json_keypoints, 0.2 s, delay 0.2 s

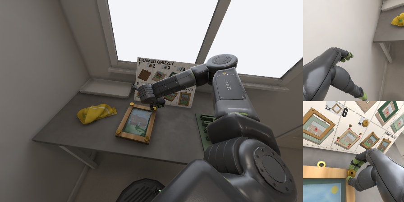R 426 -341 49, 0 1 -100, 27 -96 0, 17, tips 15 30 124, 24 63 125, 6 62 125, -10 40 64, -21 39 58. L 298 407 348, 0 0 -100, -100 0 0, 96, tips 15 12 123, 21 -106 124, 4 -106 125, -13 -107 122, -28 -104 102. Base. Head -36 41. Camera 108 -49 541, 55 -45 -71, -59 -81 6
{"right": {"points": [426.1, -341.2, 169.4, 421.3, -322.5, 49.4, 431.4, -358.5, 49.3], "thumb": [15.2, 29.8, 123.8], "index": [23.7, 62.6, 125.0], "middle": [6.5, 61.9, 124.8], "ring": [-9.8, 40.1, 63.7], "little": [-21.4, 39.2, 57.6]}, "left": {"points": [297.6, 406.8, 468.5, 239.6, 406.7, 348.5, 355.6, 406.7, 348.5], "thumb": [15.0, 12.0, 123.1], "index": [21.1, -105.6, 124.2], "middle": [4.0, -106.2, 125.3], "ring": [-12.6, -106.9, 121.5], "little": [-28.2, -104.4, 102.2]}, "base": [0.0, 0.0, 0.000], "head": [-0.630, 0.707]}

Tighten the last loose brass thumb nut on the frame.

{"right": {"points": [426.0, -341.5, 170.0, 430.2, -330.7, 50.0, 423.4, -351.3, 49.9], "thumb": [16.2, 42.2, 120.5], "index": [22.7, 54.5, 123.0], "middle": [6.3, 55.6, 122.2], "ring": [-9.8, 40.0, 59.2], "little": [-20.4, 40.2, 54.6]}, "left": {"points": [297.6, 406.9, 468.4, 239.6, 406.9, 348.4, 355.6, 406.9, 348.4]}}
